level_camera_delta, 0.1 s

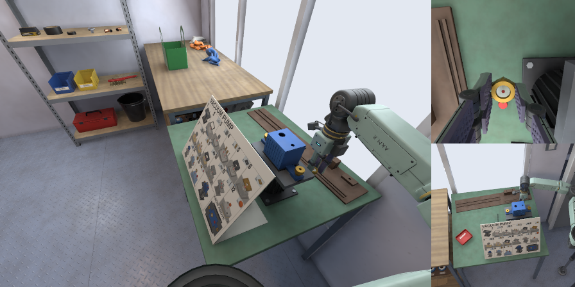R 338 467 396, 0 100 0, -94 0 -33, 27. Base. Head 0 42. Camera 586, 0 67 74, 100 0 0

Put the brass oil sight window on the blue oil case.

R480452525500465500473 B500500500
